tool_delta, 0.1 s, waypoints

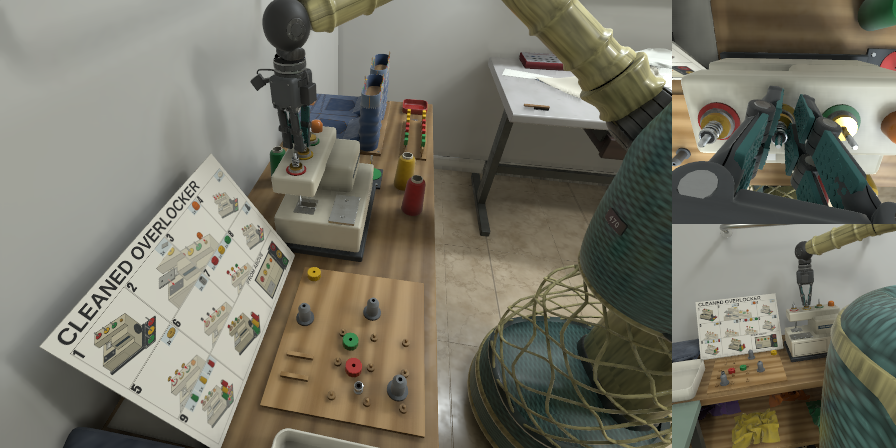R -89 391 726, 0 100 0, 45 0 89, 14. Base. Camera 617, 0 66 75, 100 0 0

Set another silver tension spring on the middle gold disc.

R499500501500500500512 B500500500
